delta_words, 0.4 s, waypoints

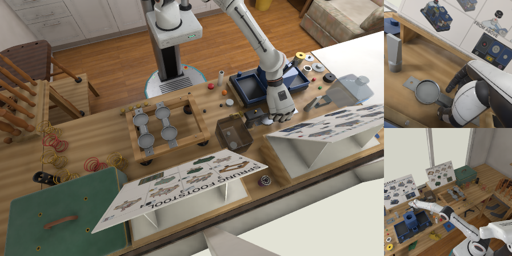R 422 777 476, 13 99 6, 33 1 -94, 26, tips 22 33 176, 22 100 178, 8 62 105, -14 57 94, -30 56 85. Base. Camera 798, -2 89 46, 100 2 0

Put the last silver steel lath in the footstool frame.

R down 1 tipaway 0 close 6t500504500i500496500m500500500r500500500l500500500
